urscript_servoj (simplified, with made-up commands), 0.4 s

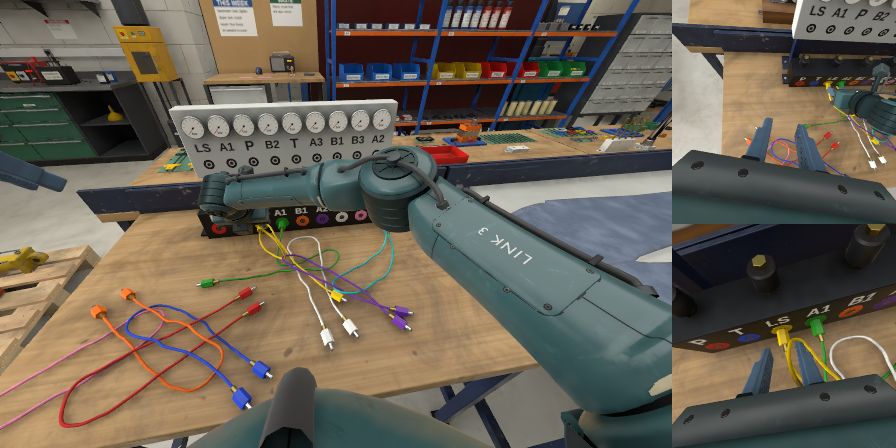R joints 96 -16 -110 53 70 -67 81, 600 131 81, 60 -3 -80, -4 -100 1, 32. L joints 142 78 -113 109 100 -80 17, 458 364 301, 54 -15 -83, -26 -97 1, 32. Torso joints 337. Base. Camera 114 -12 455, 77 -11 -63, -15 -99 0
right: servoj([1.6671, -0.2859, -1.9223, 0.9307, 1.2161, -1.1639, 1.4145])
right: rq_move(180)
left: servoj([2.4799, 1.3618, -1.9771, 1.9066, 1.7423, -1.4011, 0.2928])
left: rq_move(180)
set_torso([0.337])
set_base([0.000, 0.000, 0.0000])

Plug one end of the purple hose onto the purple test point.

right: servoj([1.7552, -0.2128, -1.8057, 1.0352, 1.3886, -1.3052, 1.3241])
left: servoj([2.4811, 1.3602, -1.9763, 1.9045, 1.7437, -1.4032, 0.2925])
set_torso([0.335])
